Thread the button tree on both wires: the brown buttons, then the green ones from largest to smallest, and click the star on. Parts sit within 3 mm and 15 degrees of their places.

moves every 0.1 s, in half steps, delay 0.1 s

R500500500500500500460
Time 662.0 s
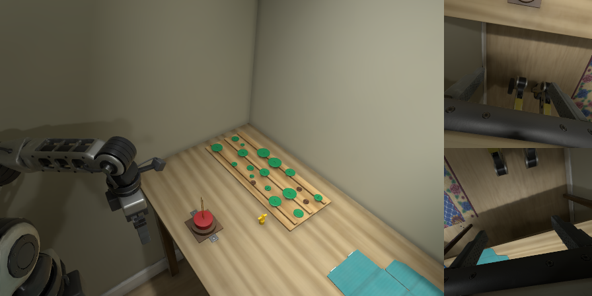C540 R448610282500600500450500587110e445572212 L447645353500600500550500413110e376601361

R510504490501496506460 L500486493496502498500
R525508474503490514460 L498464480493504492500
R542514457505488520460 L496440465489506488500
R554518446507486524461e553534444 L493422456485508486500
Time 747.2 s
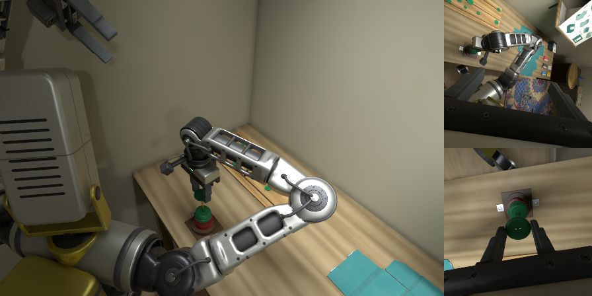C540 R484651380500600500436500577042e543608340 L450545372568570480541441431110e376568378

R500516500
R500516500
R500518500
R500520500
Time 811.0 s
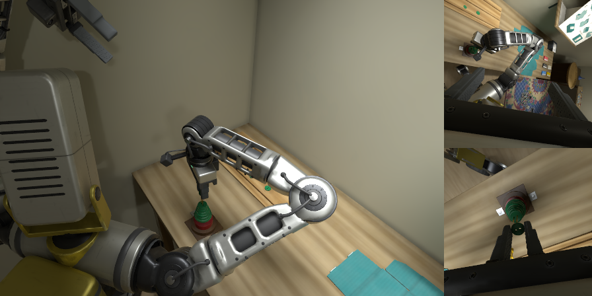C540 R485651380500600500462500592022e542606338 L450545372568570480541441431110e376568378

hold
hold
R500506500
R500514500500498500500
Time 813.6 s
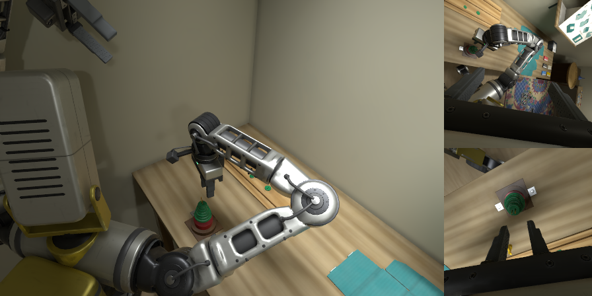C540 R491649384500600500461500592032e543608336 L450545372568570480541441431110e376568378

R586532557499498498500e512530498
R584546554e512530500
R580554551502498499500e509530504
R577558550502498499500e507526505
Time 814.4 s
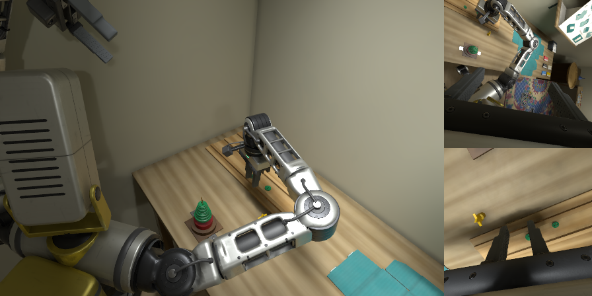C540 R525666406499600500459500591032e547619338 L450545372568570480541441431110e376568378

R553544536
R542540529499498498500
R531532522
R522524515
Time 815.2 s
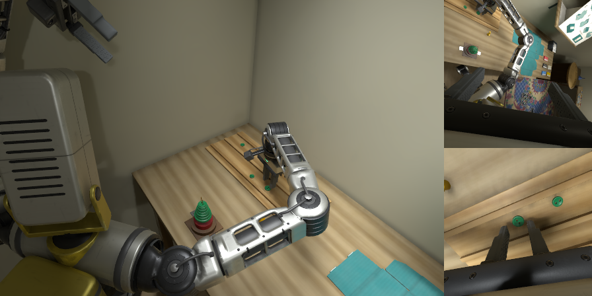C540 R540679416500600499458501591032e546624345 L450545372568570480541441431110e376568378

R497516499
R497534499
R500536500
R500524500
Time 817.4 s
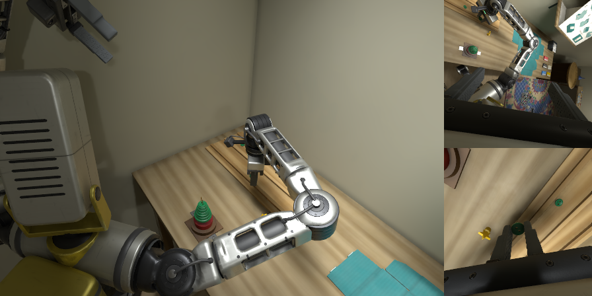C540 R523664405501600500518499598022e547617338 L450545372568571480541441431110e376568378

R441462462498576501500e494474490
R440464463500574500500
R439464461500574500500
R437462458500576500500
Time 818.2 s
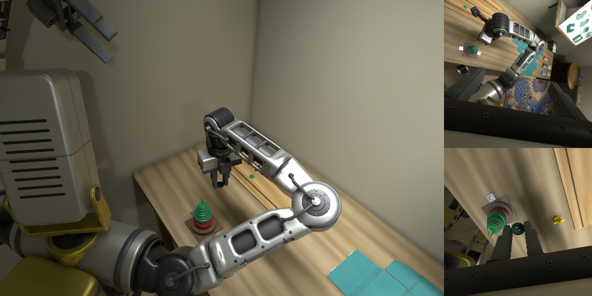C540 R496650387500600500595500531022e543606334 L450545372568570480541441431110e376568378

R455506470499528503500
R467508478499516503500
R479506487
R490502494500502500500
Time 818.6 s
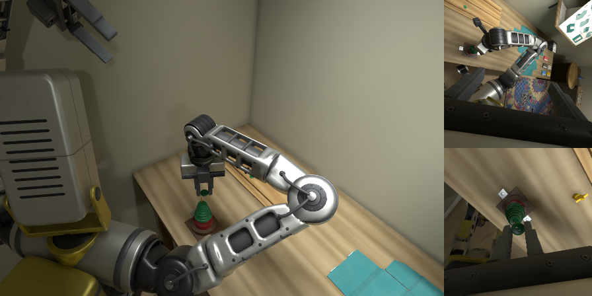C540 R486651381500600500600500509022e541601334 L450545372568570480541441431110e376568378

hold
hold
R501508502
R501514502
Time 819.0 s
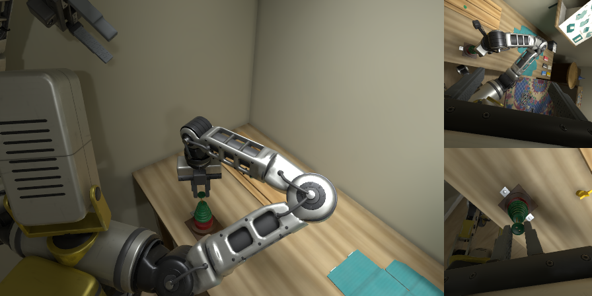C540 R484651380500600500600500508022e540601335 L450545372568570480541441431110e376568378

R500518500
R500516500
R500516500
R500518500
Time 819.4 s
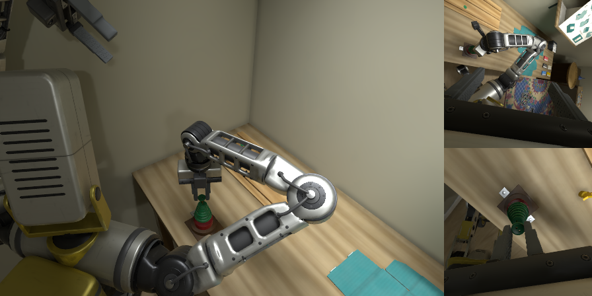C540 R484655380500600500600500508022e541602335 L450545372568570480541441431110e376568378

R500518500
R500514500
R500514500
R500514500
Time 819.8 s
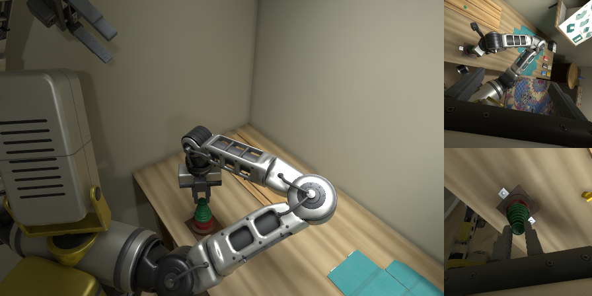C540 R484658380500600500600500508022e542603336 L450545372568570480541441431110e376568378

hold
R500502500
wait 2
R500500500500500500510
R500500500500500500505
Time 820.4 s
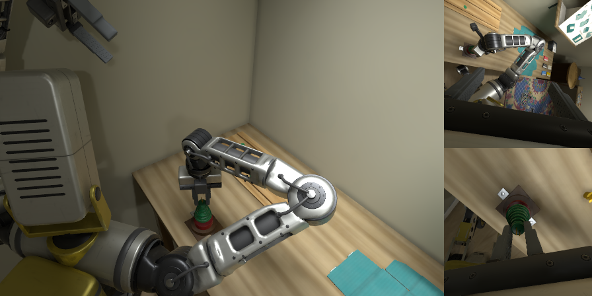C540 R484660380500600500600500508022e542604336 L450545372568570480541441431110e376568378

hold
hold
R500482500
R501452502e492480491
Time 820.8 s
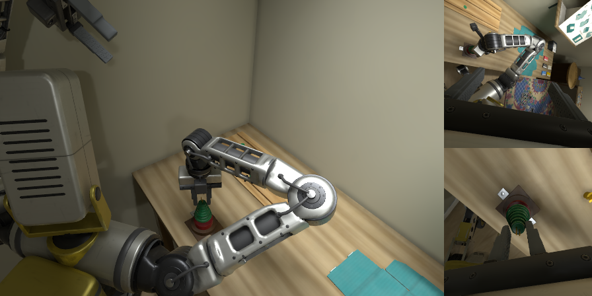C540 R484660380500600500600500508027e542604336 L450545372568570480541441431110e376568378

R507438521503502501500
R519448554504506500500
R530472582507510500500
R536496595509514500500
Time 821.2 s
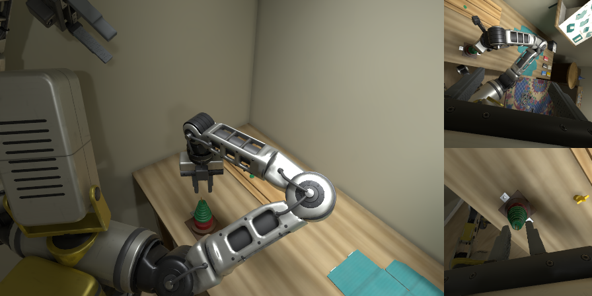C540 R486649385500600502600500506027e540601336 L450545372568570480541441431110e376568378

R538512598513518499500e490502531
R539524600515520498500e490504531
R538530598518522499500e489508534
R536534599518522499500
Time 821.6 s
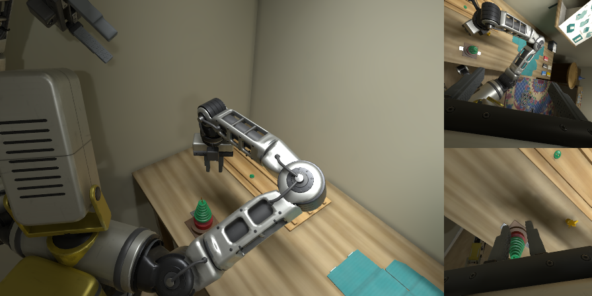C540 R494650406501600510600500493027e538601343 L450545372568570480541441431110e376568378

R538534598519524496500
R538536598519524494500
R537534597520524495500
R537534597520526495500
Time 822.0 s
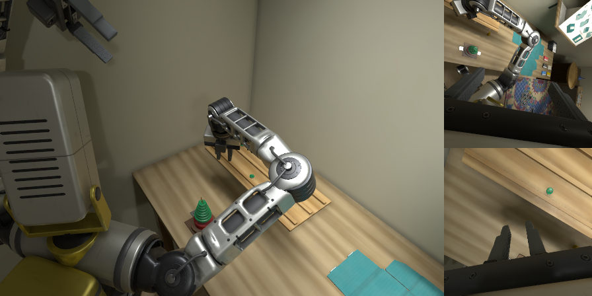C540 R502657427506597522597500476027e535604352 L450545372568570480541441431110e376568378

R538534598518526495500e471514551
R538536598517524493500e465516555
R537534597517522493500
R536534595516520491500
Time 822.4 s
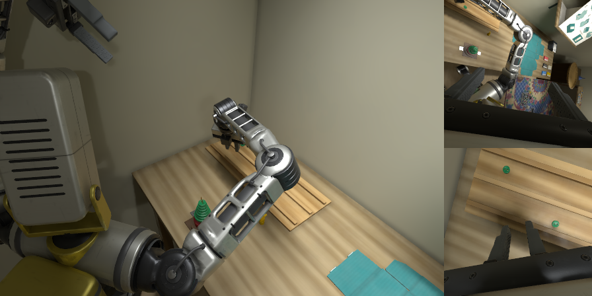C540 R510664448514594532591500459027e529608363 L450545372568570480541441431110e376568378

R535532590514518492500
R532532585512516493500
R528528574509512495500
R521528562507508496500
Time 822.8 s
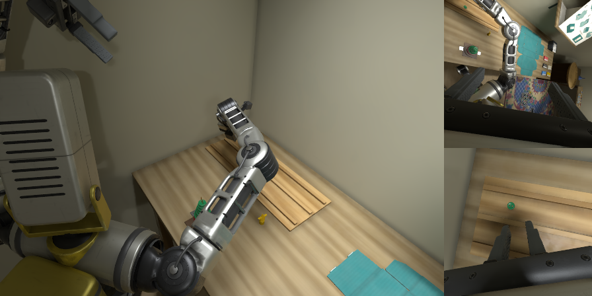C540 R518671467524589538585500447027e519615376 L450545372568571480541441431110e376568378

R516526548505506497500
R513526534503504498500
R506518519
R502508508
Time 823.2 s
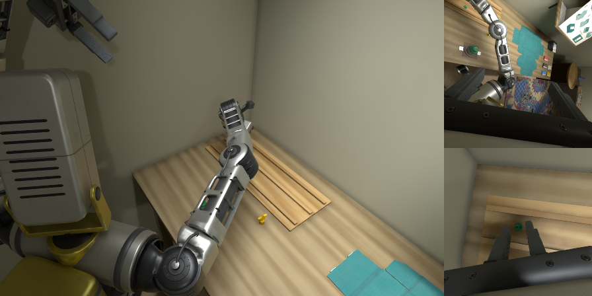C540 R522676477527588539582500443027e509624384 L450545372568571480541441431110e376568378

hold
hold
R501518502
R501534502
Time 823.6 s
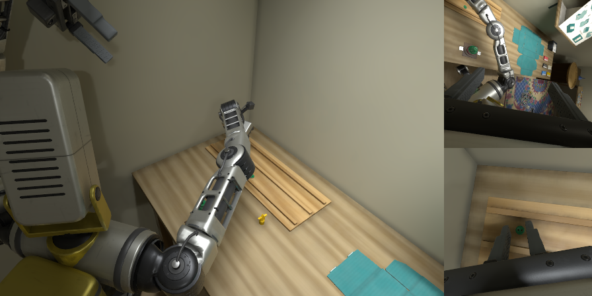C540 R522678478528588539582500443027e508625385 L450545372568570480541441431110e376568378

R499536503
R500526500
hold
R502504499
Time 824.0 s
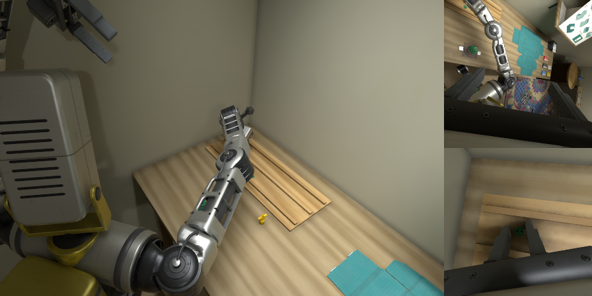C540 R522684479528588539582500443027e508629385 L450545372568570480541441431110e376568378

R500500500
hold
R500500500500500500486
hold
hold
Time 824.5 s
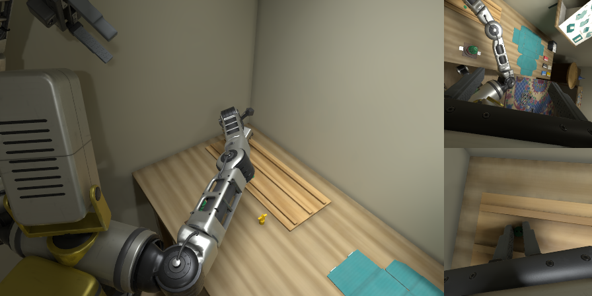C540 R522685479528588540582500443017e508629385 L450545372568570480541441431110e376568378

hold
R500496500500500500494
R499476498
R497456495500496500500
R491446475500480500500
R481446455500466500500
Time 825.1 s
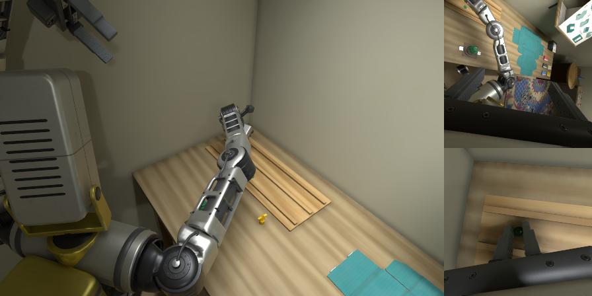C540 R522680478527587540582500443017e509626384 L450545372568570480541441431110e376568378

R475452436500450500500
R466462420498434501500e590460412
R464470412499426503500e583476411
R463472415499424503500e571496418
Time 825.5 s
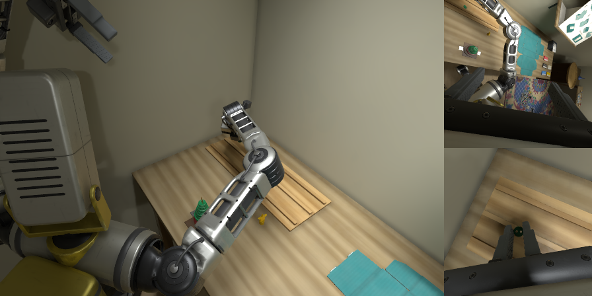C540 R516670465512587547597499476017e526615370 L450545372568570480541441431110e376568378

R464476421498424501500
R466478425500424500500
R470480427500422500500
R471478429498422501500
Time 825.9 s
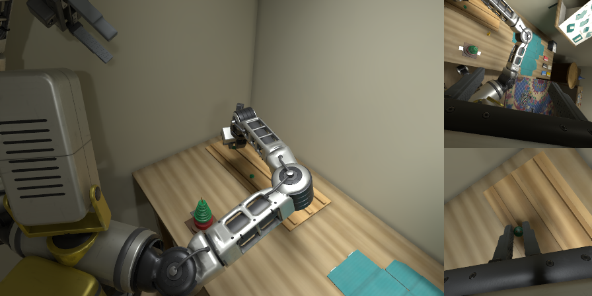C540 R509664448485587547595500530017e539616354 L450545372568570480541441431110e376568378

R471478429498422501500
R471480429498424501500
R471480429498424501500
R472480431500422500500e503502494
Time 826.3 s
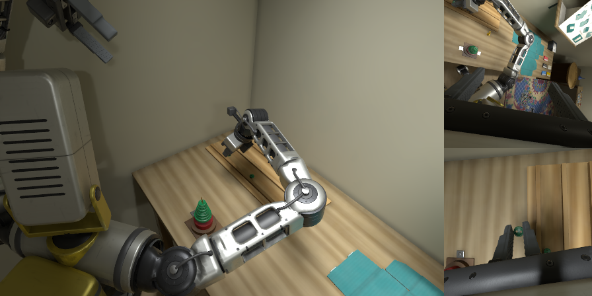C540 R503659433463587531564500577017e544620347 L450545372568570480541441431110e376568378

R474480430500422500500e500498500
R473478428498424501500e498498504
R472478426498424501500e497500506
R472478424498424501500e495496507
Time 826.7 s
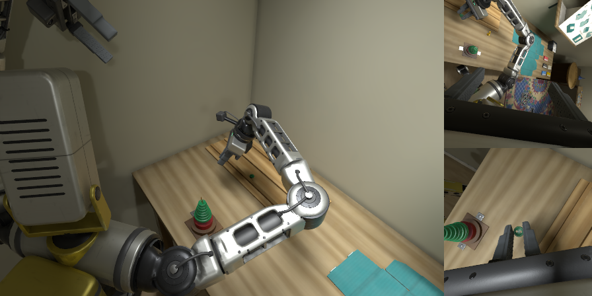C540 R497654418452587507513500599017e544620346 L450545372568570480541441431110e376568378

R471476420499424498500
R470476416499426498500
R469482414500430500500
R470490416498438501500
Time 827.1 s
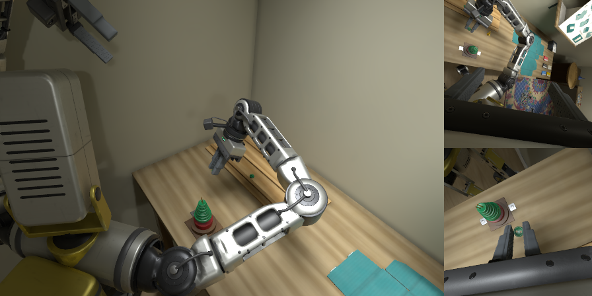C540 R491649400457588480458500591017e543619348 L450545372568570480541441431110e377568378

R475498424498450501500e501496495
R478506437498462501500
R481508451500476500500
R486508464500488500500
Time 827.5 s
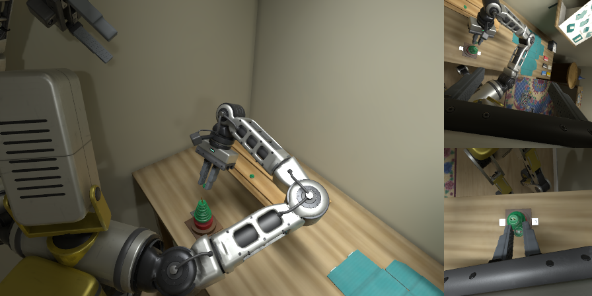C540 R485649384467588465426500568017e544619347 L450545372568570480541441431110e376568378

R493506479
R498502492498498501500
R499500498
R500500500500500500500
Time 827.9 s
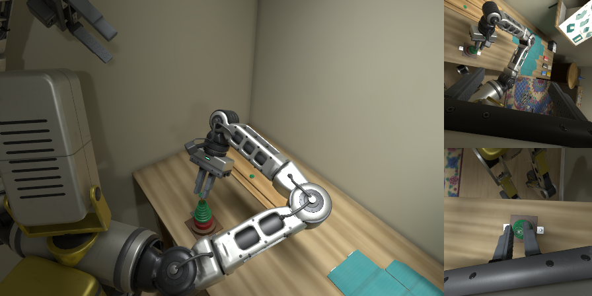C540 R484650379469587463423500563017e545620345 L450545372568570480541441431110e376568378

hold
R500504500500502500500
R498512501500504500500
R498516501
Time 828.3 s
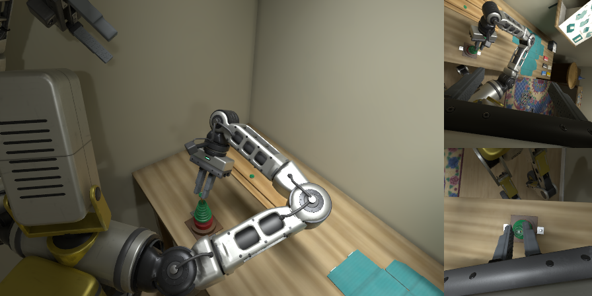C540 R484650379469587463423500563017e545620345 L450545372568570480541441431110e376568378

R500516500
R500518500
R500518500
R500518500
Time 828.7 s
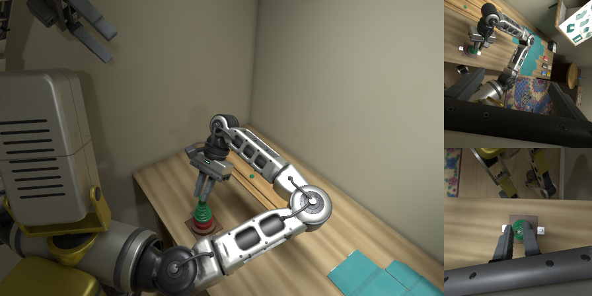C540 R483654379469587463424500564017e545621345 L450545372568570480541441431110e376568378

R500518500
R500514500
hold
hold
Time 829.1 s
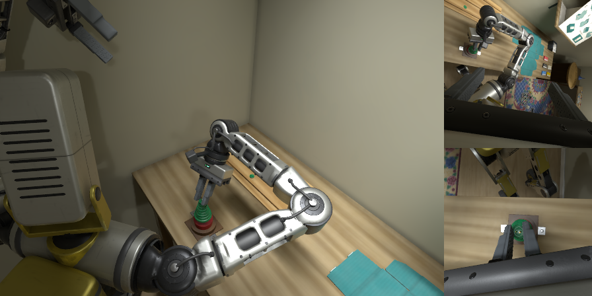C540 R483657379469587463424500564017e546623345 L450545372568570480541441431110e376568378

R500500500500500500510
hold
hold
hold
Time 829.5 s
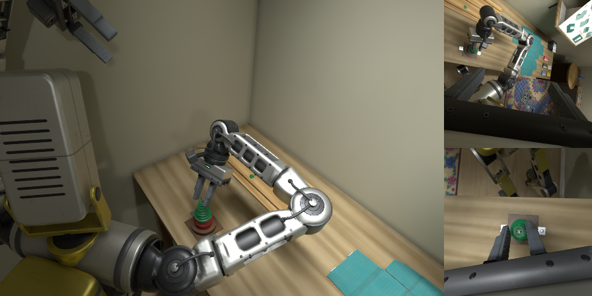C540 R483658379469587463424500564027e546623345 L450545372568570480541441431110e376568378

R500498500
R501476502e497484499
R505444504e492470502
R517440522502522496500
R534460547506552494500
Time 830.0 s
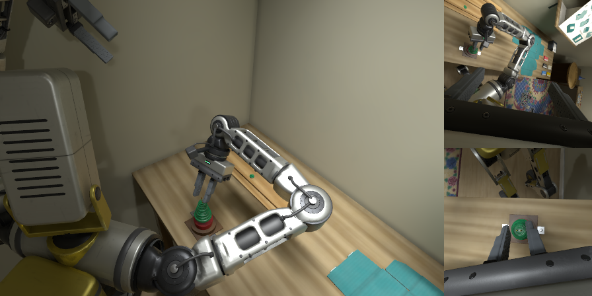C540 R484652379469587463424500564027e545620345 L450545372568571480541441431110e376568378

R544484558507570492500
R543500556506574490500
R538510550503576489500
R535516545503576489500e509498467
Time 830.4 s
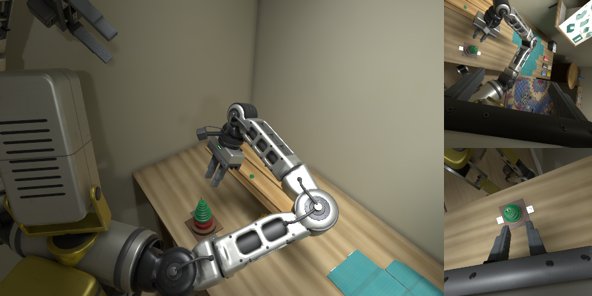C540 R492647390461591483460500592027e547619339 L450545372568570480541441431110e376568378

R533518541503576489500
R531520538500576488500
R528524537498578488500
R527524535496578489500
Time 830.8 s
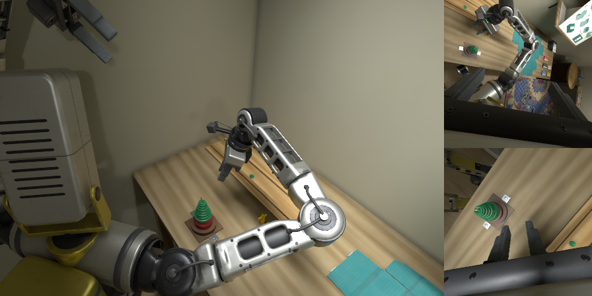C540 R499651399466594505516500599027e548619334 L450545372568570480541441431110e376568378

R528524533496576489500
R527524531494576490500e496488505
R527526531493578492500e493484511
R527526531492578493500e492488518
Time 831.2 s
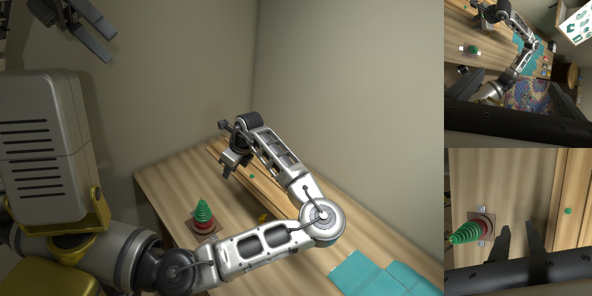C540 R505656406481597517567500574027e548618334 L450545372568570480541441431110e376568378

R529524530490576494500e490488527
R529526530488576495500e487486530
R527526531489578497500
R527526531490578499500
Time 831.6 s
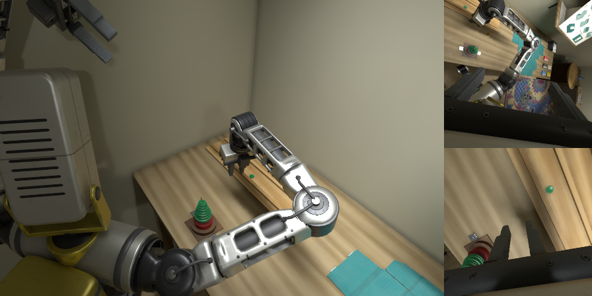C540 R511662413495598517597500526027e546615339 L450545372568571480541441431110e376568378

R530526532491576500500
R530528532489576501500
R530530536489576504500
R531532538490576506500e478502542
